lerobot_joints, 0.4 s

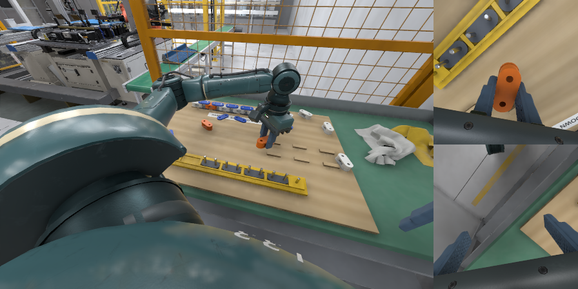R joints 99 40 -84 114 -79 98 -105, 394 -134 178, 0 0 -100, 0 100 0, 110. L joints 76 52 -70 104 84 -100 31, 455 249 102, 0 0 -100, 32 95 0, 27. Torso joints 366. Base. Head 50 44. Camera 82 63 457, 46 55 -70, 77 -64 0
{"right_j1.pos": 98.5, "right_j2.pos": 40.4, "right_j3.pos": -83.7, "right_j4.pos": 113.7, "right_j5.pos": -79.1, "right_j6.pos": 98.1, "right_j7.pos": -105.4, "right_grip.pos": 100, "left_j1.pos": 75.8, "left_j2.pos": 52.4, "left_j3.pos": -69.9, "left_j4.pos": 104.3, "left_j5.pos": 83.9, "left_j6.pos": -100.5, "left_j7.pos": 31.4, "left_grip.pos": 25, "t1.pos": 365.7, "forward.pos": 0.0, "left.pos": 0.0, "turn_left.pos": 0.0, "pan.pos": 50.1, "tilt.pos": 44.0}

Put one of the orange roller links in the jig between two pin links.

{"right_j1.pos": 98.6, "right_j2.pos": 40.3, "right_j3.pos": -83.7, "right_j4.pos": 113.7, "right_j5.pos": -79.1, "right_j6.pos": 98.1, "right_j7.pos": -105.4, "right_grip.pos": 100, "left_j1.pos": 75.5, "left_j2.pos": 49.9, "left_j3.pos": -70.8, "left_j4.pos": 115.2, "left_j5.pos": 85.4, "left_j6.pos": -100.9, "left_j7.pos": 14.8, "left_grip.pos": 0, "t1.pos": 365.4, "forward.pos": -0.1, "left.pos": -0.1, "turn_left.pos": 0.0, "pan.pos": 50.0, "tilt.pos": 44.0}
